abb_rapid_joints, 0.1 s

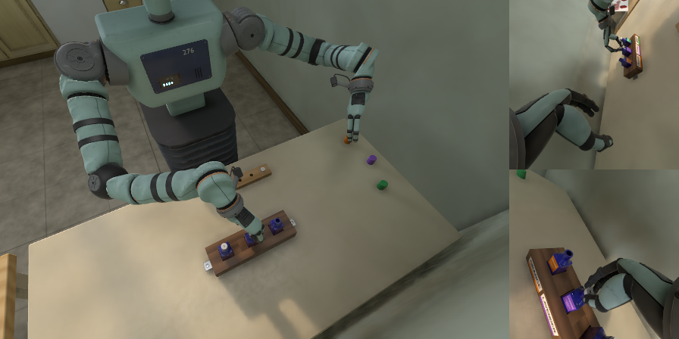R joints 60 22 -43 86 62 -92 61, 564 -5 103, 0 0 -100, 92 40 0, 7, tips 11 29 104, 21 48 105, 5 49 102. L joints 10 64 15 113 103 -75 -11, 467 382 203, 39 3 -92, -65 72 -25, 45, tips 13 -10 105, 20 -68 106, 5 -68 105. Torso joints 285. Base. Camera 750 -101 724, -48 26 -83, 46 89 1
T_ROB_R: MoveAbsJ [60.4,21.8,-42.5,85.9,62.1,-92.1,61.1], vmax, fine, tool0;
T_ROB_R: g_MoveTo 6.9;
T_ROB_R: Set_thumb [11.4,29.3,103.9];
T_ROB_R: Set_index [20.8,48.2,104.6];
T_ROB_R: Set_middle [5.1,49.3,102.5];
T_ROB_L: MoveAbsJ [10.1,64.4,15.0,113.1,102.8,-75.1,-11.2], vmax, fine, tool0;
T_ROB_L: g_MoveTo 45.0;
T_ROB_L: Set_thumb [12.6,-10.3,104.5];
T_ROB_L: Set_index [19.6,-67.8,105.5];
T_ROB_L: Set_middle [5.3,-68.1,105.4];
Set_torso [284.8];
Set_base [0.0,0.0,0.0];

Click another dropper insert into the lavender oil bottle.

T_ROB_R: MoveAbsJ [60.5,22.0,-42.4,85.8,63.0,-92.2,60.5], vmax, fine, tool0;
T_ROB_R: g_MoveTo 0.0;
T_ROB_R: Set_thumb [11.9,31.2,103.5];
T_ROB_R: Set_index [20.2,47.8,104.6];
T_ROB_R: Set_middle [5.1,48.8,102.4];
T_ROB_L: MoveAbsJ [10.3,64.6,14.9,113.0,102.9,-75.2,-11.1], vmax, fine, tool0;
T_ROB_L: g_MoveTo 44.7;
T_ROB_L: Set_thumb [12.7,-9.6,104.5];
T_ROB_L: Set_index [19.6,-68.5,105.5];
T_ROB_L: Set_middle [5.2,-67.6,105.3];
Set_base [-0.1,0.0,0.0];
